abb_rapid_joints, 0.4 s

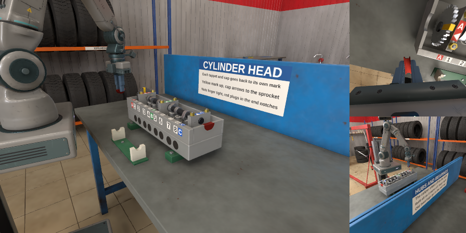R joints -24 15 9 129 -3 35 6, 377 201 969, 1 2 -100, 48 -88 -1, 13. Torso joints 543. Base. Camera 202 -711 1156, 42 84 -34, 89 -45 -1
MoveAbsJ [-24.1,14.9,8.6,128.9,-2.5,35.3,5.7], vmax, fine, tool0;
g_MoveTo 12.7;
Set_torso [543.0];
Set_base [0.0,0.0,0.0];

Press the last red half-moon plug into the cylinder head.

MoveAbsJ [-25.1,20.6,1.7,118.1,0.4,40.0,13.8], vmax, fine, tool0;
g_MoveTo 0.0;
Set_torso [544.4];
Set_base [0.1,0.0,0.0];
